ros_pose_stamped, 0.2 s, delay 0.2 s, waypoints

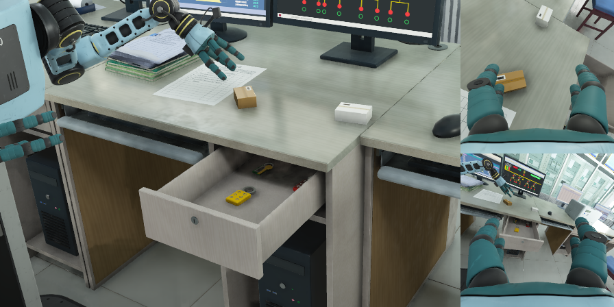R 387 -105 398, 18 98 -7, 92 -14 36, 112, tips 19 -66 131, 19 66 131, -19 66 131, -19 -66 131. L 275 586 259, 72 21 -66, 43 -88 19, 112, tips 19 66 131, 19 -66 131, -19 -66 131, -19 66 131. Camera 1237 -691 841, -54 70 -46, 81 58 -7
right_pose: {position: {x: 0.3872, y: -0.1052, z: 0.3984}, orientation: {x: -0.467, y: -0.564, z: -0.596, w: 0.331}}
right_gripper: {position: 0.1117}
right_thumb: {thumb_x: 0.0186, thumb_y: -0.0658, thumb_z: 0.1312}
right_index: {index_x: 0.0186, index_y: 0.0657, index_z: 0.1312}
right_middle: {middle_x: -0.0186, middle_y: 0.0657, middle_z: 0.1312}
right_ring: {ring_x: -0.0186, ring_y: -0.0657, ring_z: 0.1312}
left_pose: {position: {x: 0.2749, y: 0.5859, z: 0.2591}, orientation: {x: -0.877, y: -0.244, z: -0.413, w: 0.007}}
left_gripper: {position: 0.1117}
left_thumb: {thumb_x: 0.0186, thumb_y: 0.0661, thumb_z: 0.1311}
left_index: {index_x: 0.0186, index_y: -0.0661, index_z: 0.1311}
left_middle: {middle_x: -0.0186, middle_y: -0.0661, middle_z: 0.1311}
left_ring: {ring_x: -0.0186, ring_y: 0.0661, ring_z: 0.1310}

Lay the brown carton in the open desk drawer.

right_pose: {position: {x: 0.3877, y: -0.1052, z: 0.3988}, orientation: {x: -0.466, y: -0.564, z: -0.596, w: 0.331}}
left_pose: {position: {x: 0.2537, y: 0.6234, z: 0.2298}, orientation: {x: -0.874, y: -0.337, z: -0.331, w: 0.112}}
left_index: {index_x: 0.0186, index_y: -0.0662, index_z: 0.1310}
left_middle: {middle_x: -0.0186, middle_y: -0.0662, middle_z: 0.1310}
left_ring: {ring_x: -0.0186, ring_y: 0.0662, ring_z: 0.1310}
